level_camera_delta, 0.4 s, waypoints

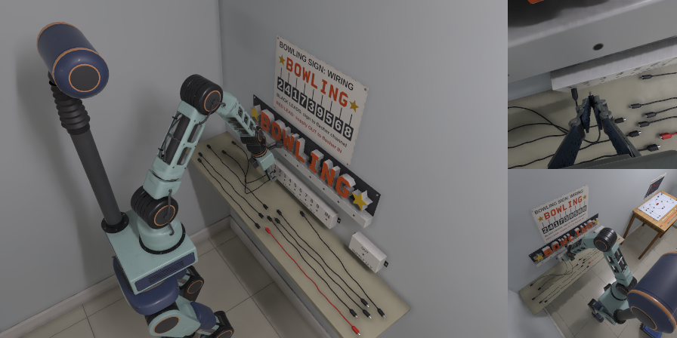R 79 1100 1128, 29 94 20, 56 0 -83, 11. Base. Camera 1205, 0 68 73, 100 -1 0

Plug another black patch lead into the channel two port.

R502501502500500500489
